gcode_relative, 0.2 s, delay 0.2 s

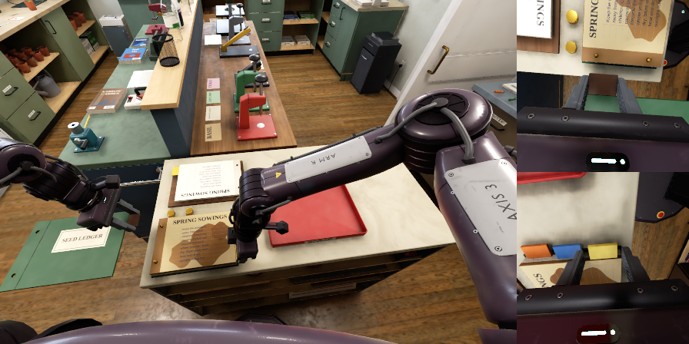R 344 74 48, -4 17 -98, -98 -21 0, 54. L 376 382 119, 7 -34 -94, -98 -20 0, 39. Base. Head 4 50. Camera 132 10 662, 63 5 -77, 7 -100 0

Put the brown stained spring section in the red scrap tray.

T1 G91 G1 X-3.4 Y-0.3 Z-2.4 A0.0 B0.0 C0.0 S50.0
T2 G91 G1 X0.0 Y0.0 Z0.0 A0.0 B0.0 C0.0 S25.7
